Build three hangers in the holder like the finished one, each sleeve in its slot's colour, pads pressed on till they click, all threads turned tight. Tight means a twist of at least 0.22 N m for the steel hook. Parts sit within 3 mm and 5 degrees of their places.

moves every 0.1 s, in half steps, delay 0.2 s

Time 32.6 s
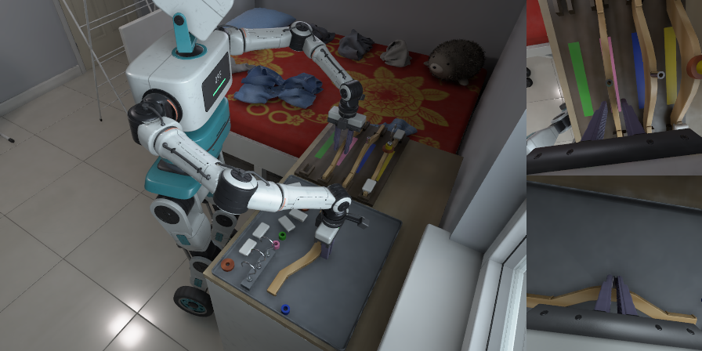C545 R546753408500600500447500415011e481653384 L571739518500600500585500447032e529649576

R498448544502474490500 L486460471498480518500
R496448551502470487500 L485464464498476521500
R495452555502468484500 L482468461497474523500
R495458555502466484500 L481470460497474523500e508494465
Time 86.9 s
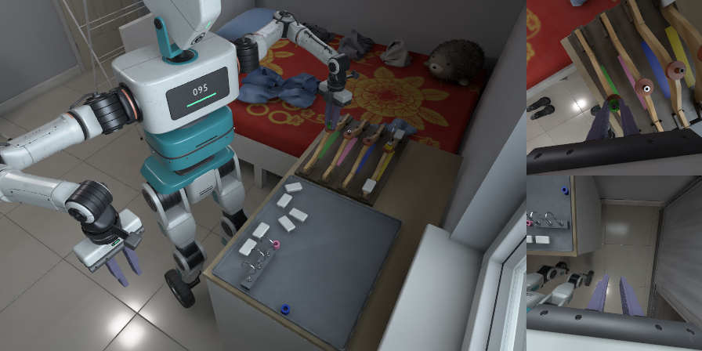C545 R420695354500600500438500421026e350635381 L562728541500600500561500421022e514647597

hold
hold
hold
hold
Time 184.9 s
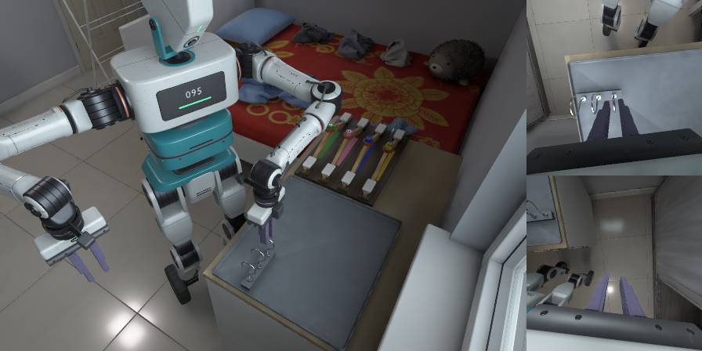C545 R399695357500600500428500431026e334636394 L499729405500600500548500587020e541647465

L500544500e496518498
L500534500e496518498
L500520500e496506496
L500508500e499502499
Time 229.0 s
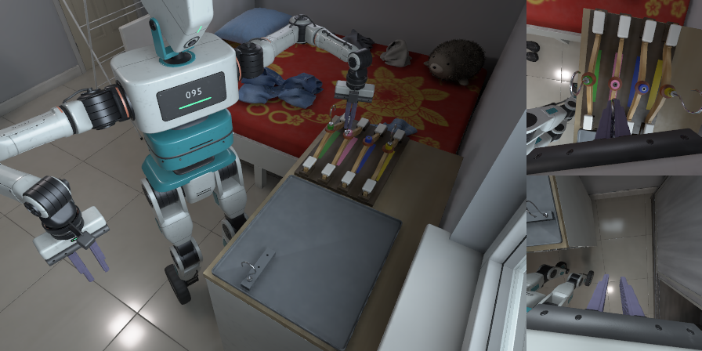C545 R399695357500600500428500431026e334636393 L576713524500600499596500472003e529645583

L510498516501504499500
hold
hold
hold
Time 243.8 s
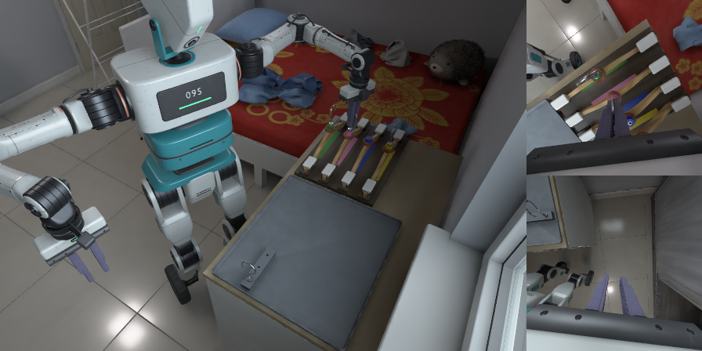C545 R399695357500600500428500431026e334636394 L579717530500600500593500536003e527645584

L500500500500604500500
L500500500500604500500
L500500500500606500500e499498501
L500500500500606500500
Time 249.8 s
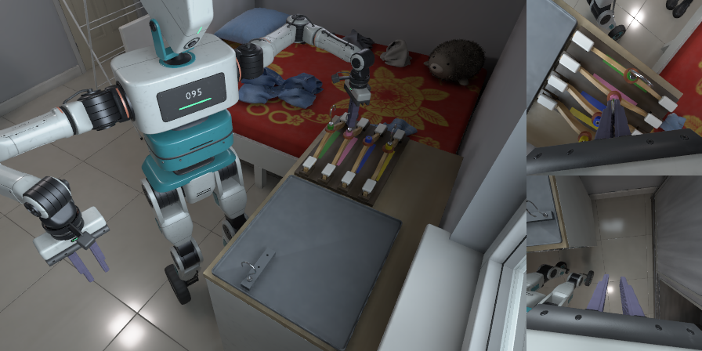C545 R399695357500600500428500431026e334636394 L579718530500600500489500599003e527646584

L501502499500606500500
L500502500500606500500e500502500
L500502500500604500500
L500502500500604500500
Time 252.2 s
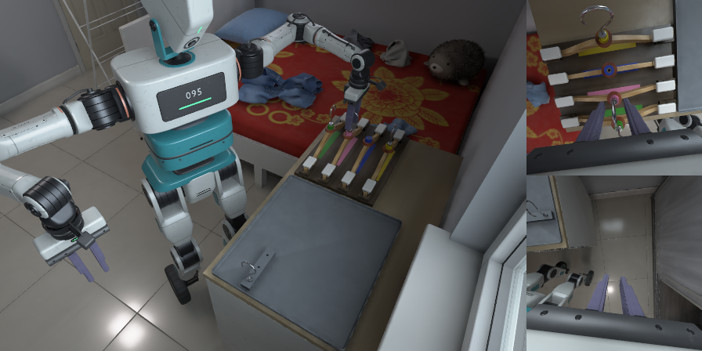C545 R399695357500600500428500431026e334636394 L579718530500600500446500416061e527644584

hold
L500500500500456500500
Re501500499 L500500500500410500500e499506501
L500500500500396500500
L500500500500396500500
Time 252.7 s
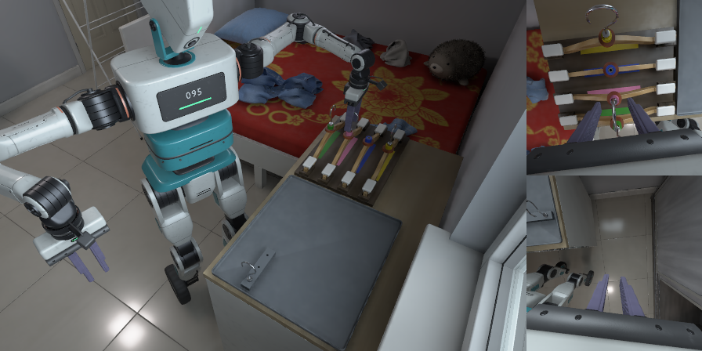C545 R399695357500600500428500431026e334636394 L579718530500600500458500409061e527644584

L500500500500396500500e499502499
L500500500500394500500
L500500500500394500500
L500500500500396500500e500502500
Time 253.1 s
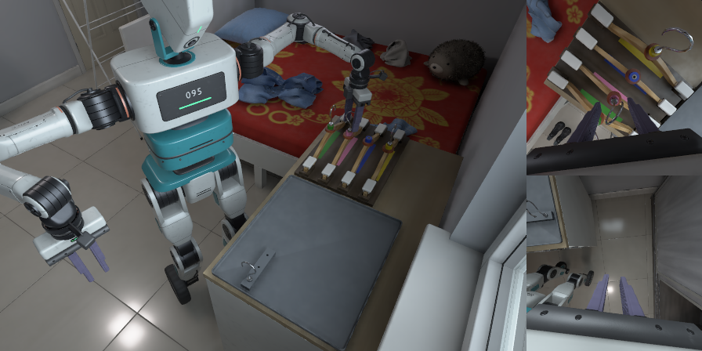C545 R399695357500600500428500431026e334636394 L579718530500600500546500411061e527645584

L500500500500396500500
L500500500500394500500e499506499
L500500500500394500500
L500500500500396500500
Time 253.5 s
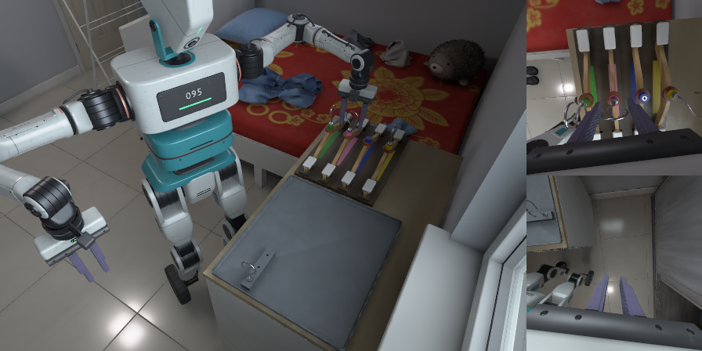C545 R399695357500600500428500431026e334636394 L579718530500600500596500472061e527645584

L500500500499396501500e499504499
L499500499499396501500
L500500500500396500500
L500500500500394500500e499504499
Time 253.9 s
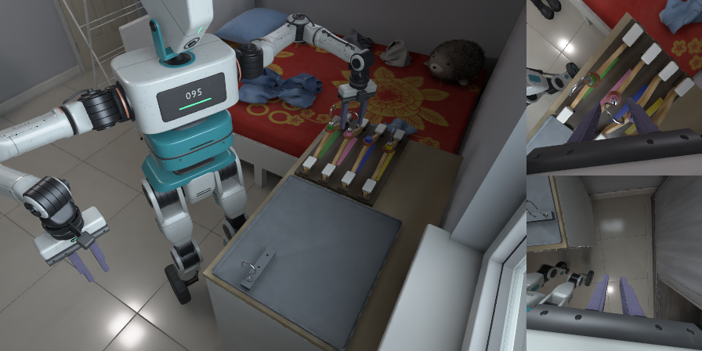C545 R399695357500600500428500431026e334636394 L579718530500600500591500541061e527645584

L500500500500394500500
L500500500500396500500
L500502500500396500500e500500500
L500500500500396500500
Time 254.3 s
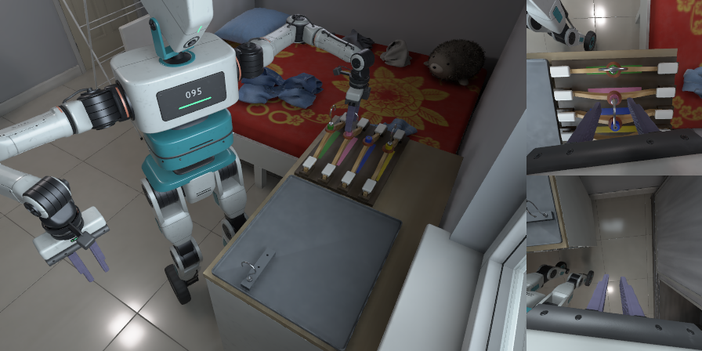C545 R399695357500600500428500431026e334636393 L579718530500600500533500594061e527646584

L500500500499396501500e500504500
L500500500499394501500
Re501502499 L500500500500394500500e500506500
L500500500500396500500
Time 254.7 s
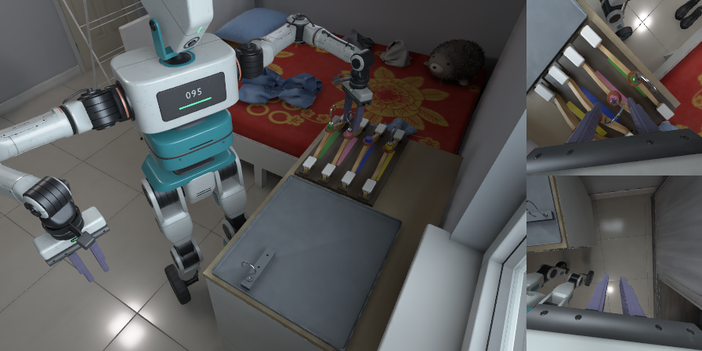C545 R399695357500600500428500431026e334636394 L579718530500600500456500590061e527646584

L501500499500396500500
Re501500499 L500500500500394500500e500504500
L500500500500394500500
L500500500500402500460
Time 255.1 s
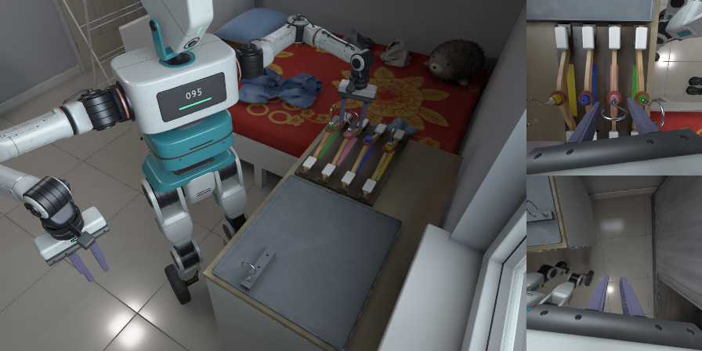C545 R399695357500600500428500431026e334637393 L579718530500600500405500530061e527646584

L500500500500438500460
L500500500500484500460
L500500500500538500500e500504500
Re497494503 L500500500500580500460
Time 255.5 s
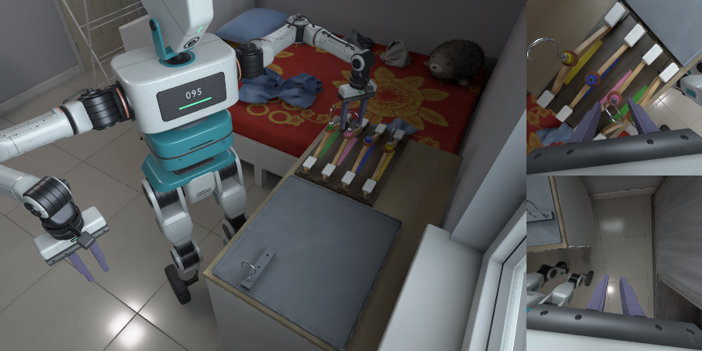C545 R399695357500600500428500431026e334637393 L579718530500600500407500464061e527646584

L500500500500596500462e500500500
L500502500500598500500
L500502500500600500500e499502501
L500502500500600500500
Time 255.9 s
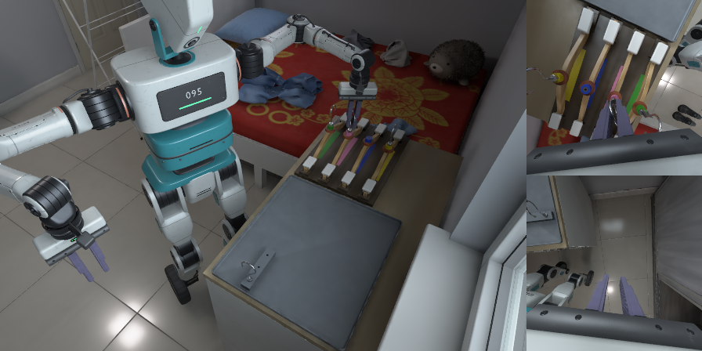C545 R399695357500600500428500431026e334636394 L579718530500600500401500512004e527646584

L500502500500600500500
L500502500500600500500e497502500
L500502500500598500500
L500502500500598500500
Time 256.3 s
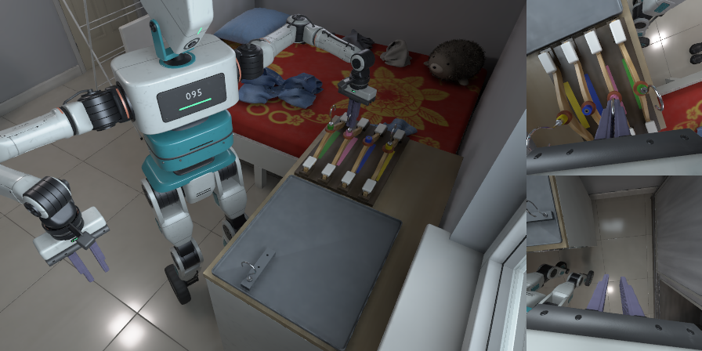C545 R399695357500600500428500431026e334636394 L579718530500600500437500577003e527645584

L500502500500600500500e500500500
L500502500500600500500
L500502500500600500500
L500502500500600500500e500500500
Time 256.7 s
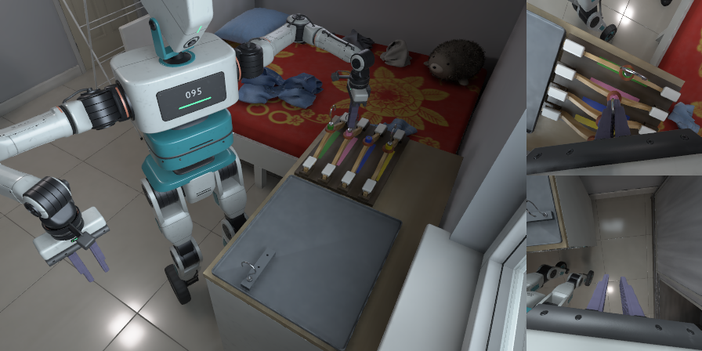C545 R399695357500600500428500431026e334636394 L579718530500600500517500599003e527645584

L500502500500598500500
L500502500500598500500
Re501500499 L500502500500600500500e500502500
L500502500500600500500
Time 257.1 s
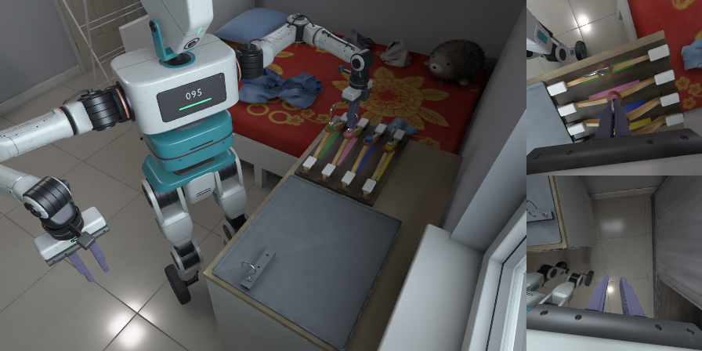C545 R399695357500600500428500431026e334636394 L579718530500600500580500560003e527645584

L500502500500600500500
Re501500499 L500502500500596500500e500500500
L500502500500578500500
L500502500500558500500
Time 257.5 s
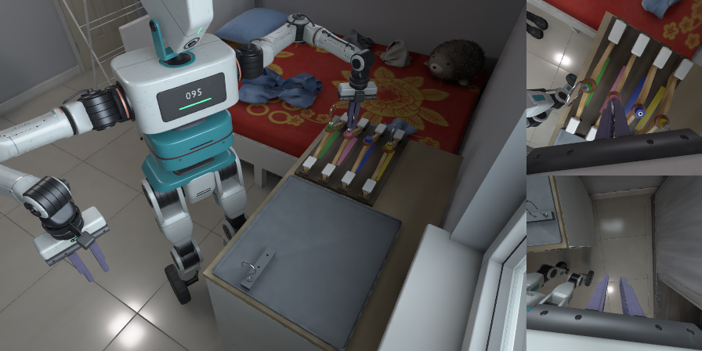C545 R399695357500600500428500431026e334637393 L579718530500600500599500488003e527645584

L500502500500544500500
L500502500500534500500
L500502500500520500500
L500502500500510500500
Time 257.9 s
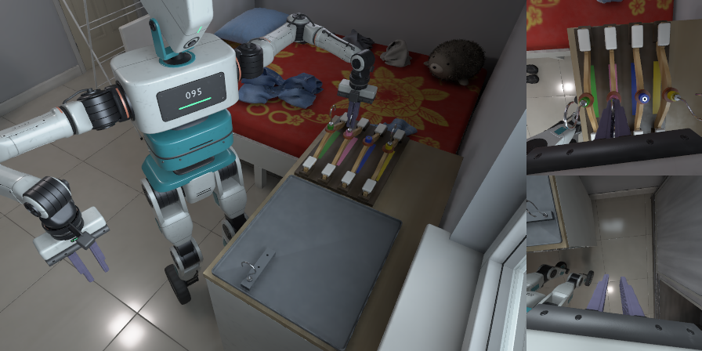C545 R399695357500600500428500431026e334637393 L579718530500600500587500451003e527645584

hold
hold
L500502500500502500540
L500502500500500500500
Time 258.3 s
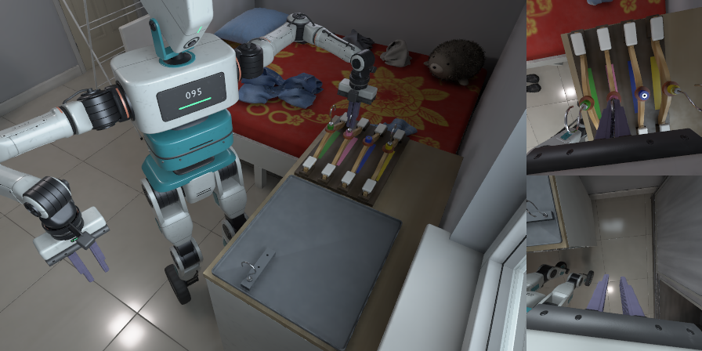C545 R399695357500600500428500431026e334637393 L579718530500600500583500445004e527644584

hold
hold
hold
hold
hold
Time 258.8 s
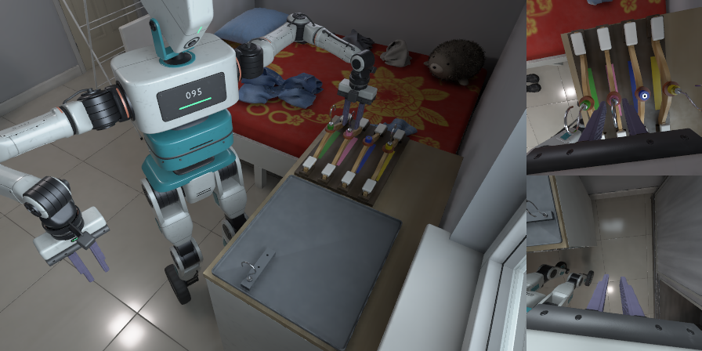C545 R399695357500600500428500431026e334637393 L579719530500600500583500445044e527644584

hold
L500476500e499504501
L500452500e499506501
R500500500 L500442500e500504500
L497444497
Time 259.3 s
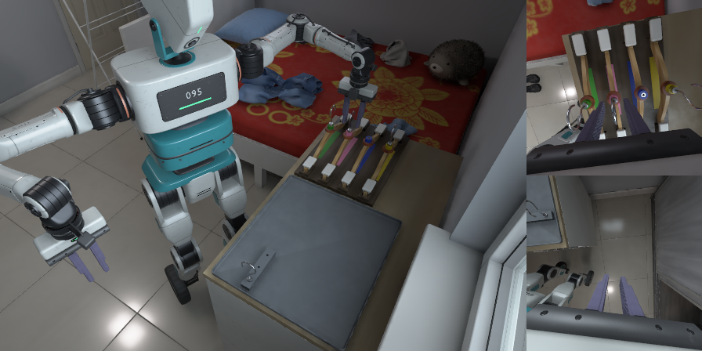C545 R399695357500600500428500431026e334637393 L579713530500600500583500445044e527645584

L489462483500494500500
L478482466500488500500
L464494443501482501500
L454502420501476501500
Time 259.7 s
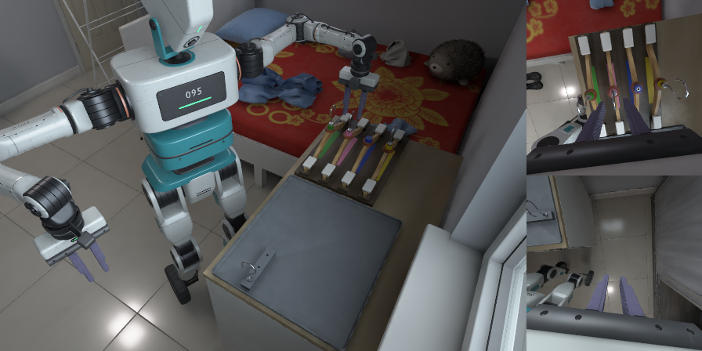C545 R399695357500600500428500431026e334636393 L578705527500600500585499447044e528645584

L450506410500472500500
L448508408499472501500e547502463
L448508408499472501500e551502452
L450510407499470501476e556500443
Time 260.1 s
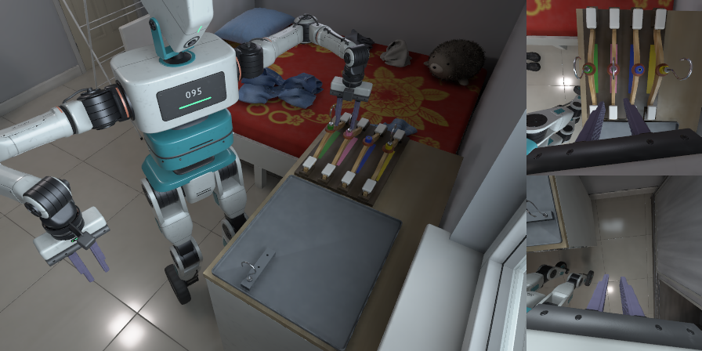C545 R399695357500600500428500431026e334636393 L566705507500600501594500466044e537644576

L452510407499470501500
L451510408499472501500
L450510407499472501500
L448512408499470501500
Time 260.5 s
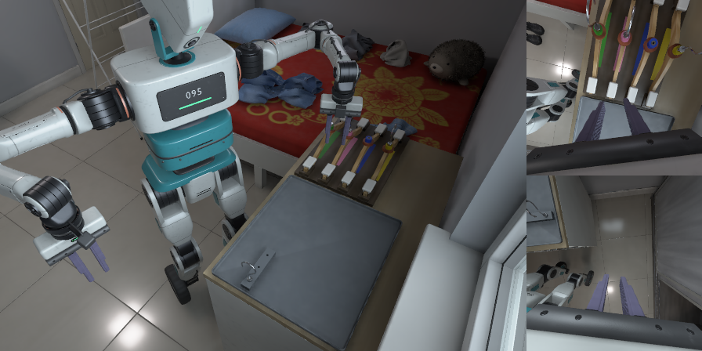C545 R399695357500600500428500431026e334636393 L555708487500600501599500488044e550644561

L447512410500470500500
L448512411499472499500e536500399
L448510411497472500500e528496399
L445510411499470501500
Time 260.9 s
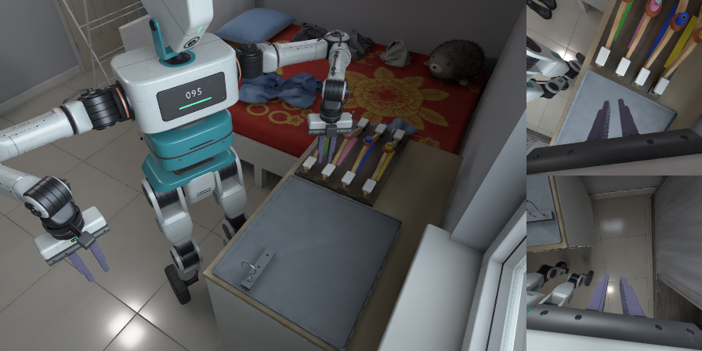C545 R399695357500600500428500431026e334636393 L544710466501600501600499510020e560644539

L444512413499472501500
L442514414499472501500
L441514415499472501500
L440512414497472500500e484506396
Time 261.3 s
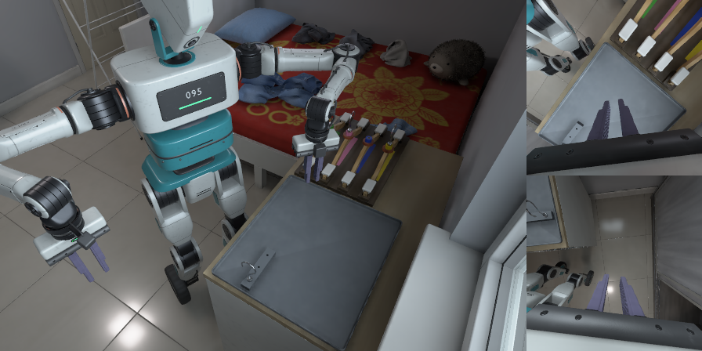C545 R399695357500600500428500431026e334636393 L531713446500600501595500531020e562645514

L438512415497472500500e477502400
L437512417497472500500e468502400
Re497498503 L438514418500472500500
L438512418500472500500
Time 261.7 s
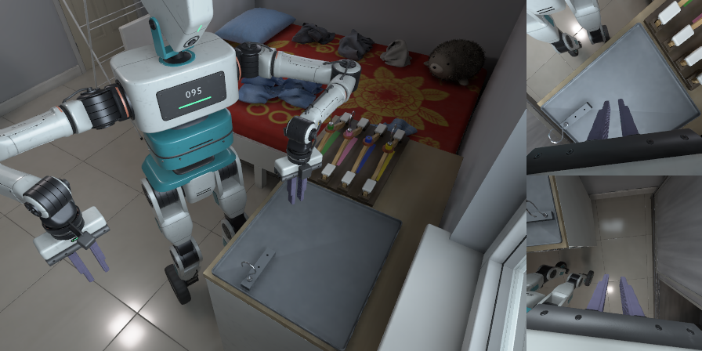C545 R399695357500600500428500431026e334636393 L519715430500600500587500549020e559646497

L435512418497472500500
L435514418497472500500
L437514417499472501500
L437514417499472501500
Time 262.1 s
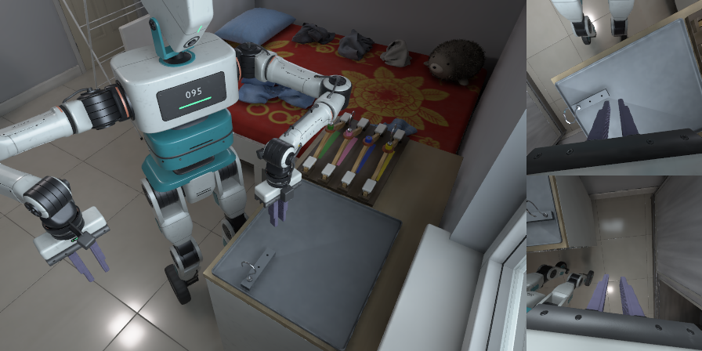C545 R399695357500600500428500431026e334636394 L505718411500600501575499567020e549648475

L439514417497472500500
L442512420497474500500
L452510433497478500500
L466508450497484500500
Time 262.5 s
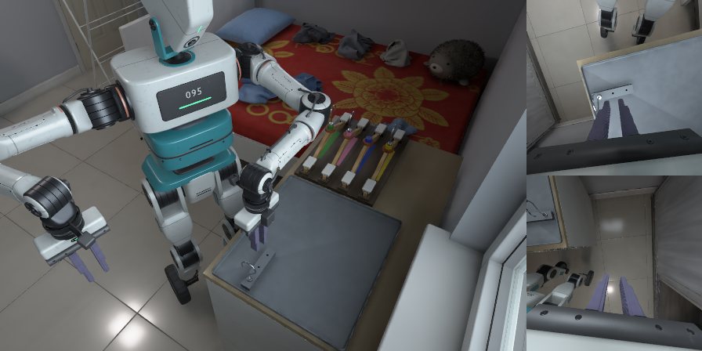C545 R399695357500600500428500431026e334636394 L491721393500600501558499581020e532651458

L485506473497492500500
L497502491
hold
hold
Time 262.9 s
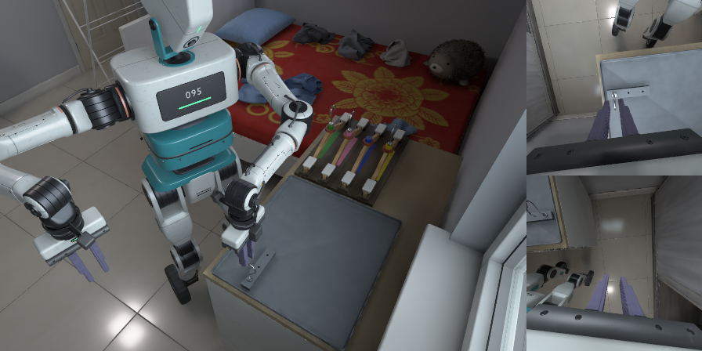C545 R399695357500600500428500431026e334636394 L485723384500600500550500587020e520652450

L503516497500504500500
L504532496500506500500e496508498
L503542497
L501546499500502500500
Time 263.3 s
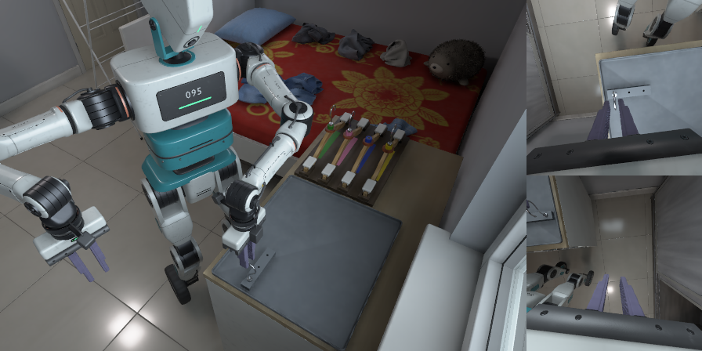C545 R399695357500600500428500431026e334636394 L485727383500600500552500585020e519653450

L499550501
L500548500
L500544500
L501536501
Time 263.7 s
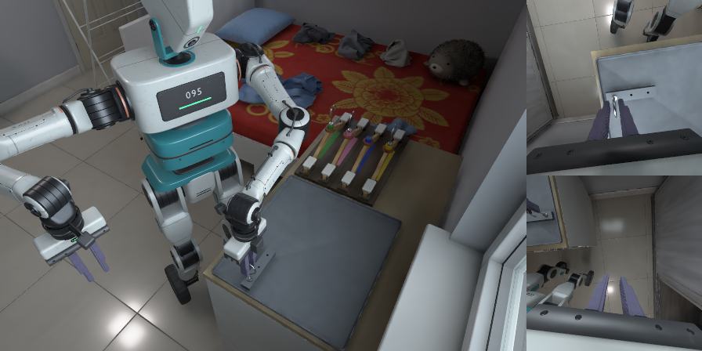C545 R399695357500600500428500431026e334636394 L486737383500600500553500585020e517659450

L501522499
hold
L500502500
L500500500500500500480
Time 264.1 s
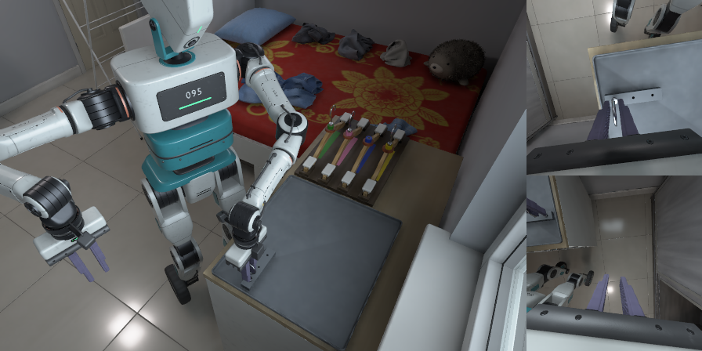C545 R399695357500600500428500431026e334636394 L486742383500600500553500585020e516661450

hold
hold
hold
hold
hold
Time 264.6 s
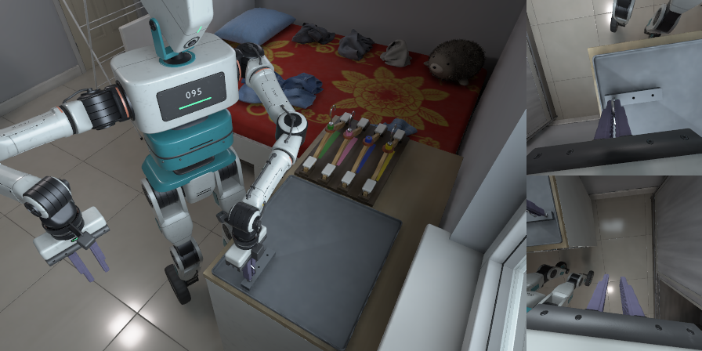C545 R399695357500600500428500431026e334636394 L486743383500600500553500585003e516662450

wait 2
L500486500
L501472501
L510470513500504500500
L521476527500508500500
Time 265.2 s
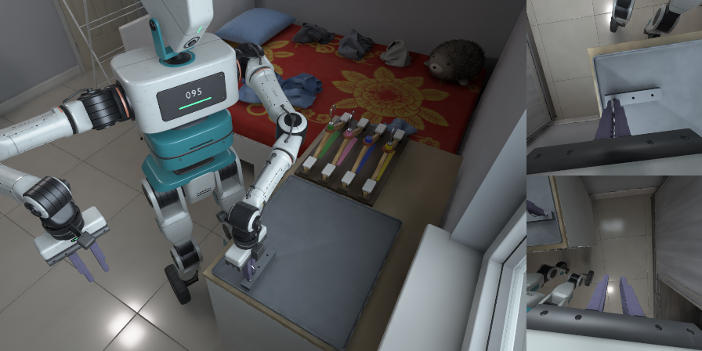C545 R399695357500600500428500431026e334636394 L486741383500600500553500585003e517661450

L541478549500514500500e569482537
L558478569500518500500e587480553
L568480579501522501500e588480563
L569482583503524500500
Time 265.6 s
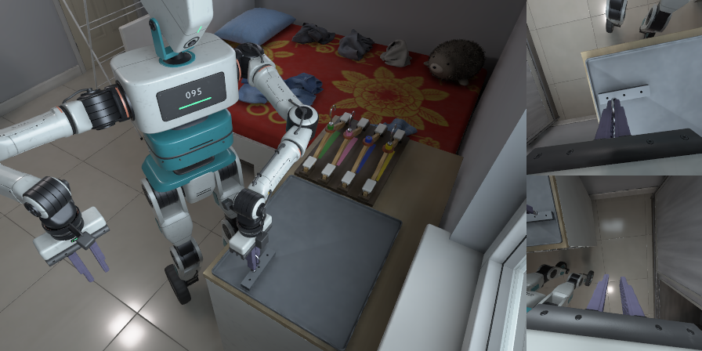C545 R399695357500600500428500431026e334636394 L492735391500600499560501580003e532656458

L569482583503524500500
L568482582503524500500
L568484582503524500500
L569486583503524500500
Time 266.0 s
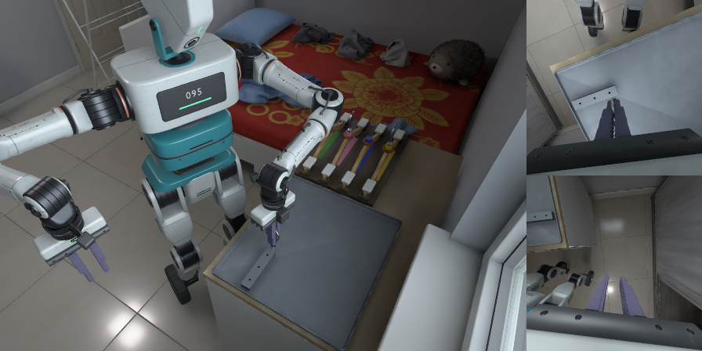C545 R399695357500600500428500431026e334636394 L507730409500600499573501568003e549653476

L569486583503524500500e545484590
L569484583501524499500e539478596
L569484581501522499500e532482600
L569486581501522501500e522490601
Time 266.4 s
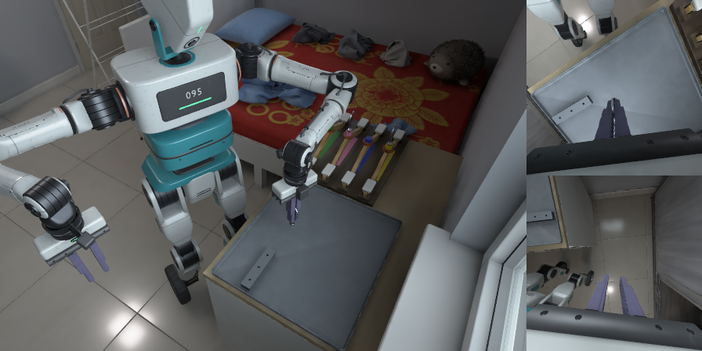C545 R399695357500600500428500431026e334636394 L522727428500600499584500554003e559650497

L568486582503524500500e516486604
L568488582501524499500
L568486582501524499500
L568486582501524499500
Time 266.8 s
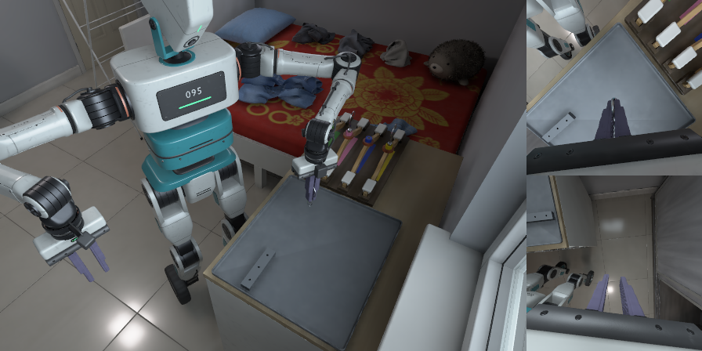C545 R399695357500600500428500431026e334636394 L536724444500600499592501540003e562647514

L569486581501524499500
L569486581501524499500
L568486582500524500500
L568488582500524500500
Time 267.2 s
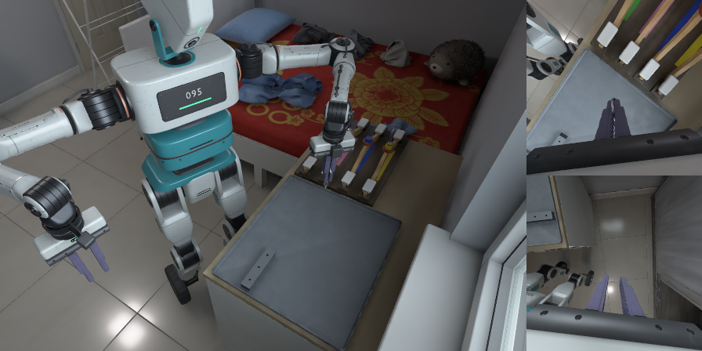C545 R399695357500600500428500431026e334636394 L553721465500600499598500520003e559646542

L569488581501524499500
L569488581501524499500
L568486582501524499500
L569486583501524499500
